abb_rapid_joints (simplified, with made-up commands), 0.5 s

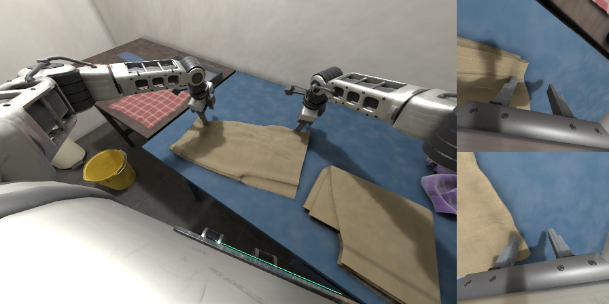R joints 82 9 -103 47 -97 62 -46, 631 -91 818, 28 0 -96, 96 -2 28, 59. L joints 71 48 -84 84 69 -68 -52, 547 276 820, 26 0 -96, 96 -2 26, 60. Torso joints 386. Base. Head 20 55. Camera 108 25 1249, 54 20 -82, 34 -94 0
T_ROB_R: MoveAbsJ [82.3,8.8,-103.4,47.2,-97.2,62.0,-46.0], v10, fine, tool0;
T_ROB_R: g_MoveTo 58.6;
T_ROB_L: MoveAbsJ [71.1,48.0,-84.3,84.3,68.5,-68.3,-51.7], v10, fine, tool0;
T_ROB_L: g_MoveTo 60.1;
Set_torso [386.5];
Set_base [0.0,0.0,0.0];
Set_head [20.0,54.9];

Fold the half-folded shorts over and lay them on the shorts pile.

T_ROB_R: MoveAbsJ [84.1,7.1,-102.8,43.7,-97.0,62.8,-48.0], v60, fine, tool0;
T_ROB_L: MoveAbsJ [73.5,45.6,-82.9,80.2,70.4,-70.6,-54.6], v60, fine, tool0;
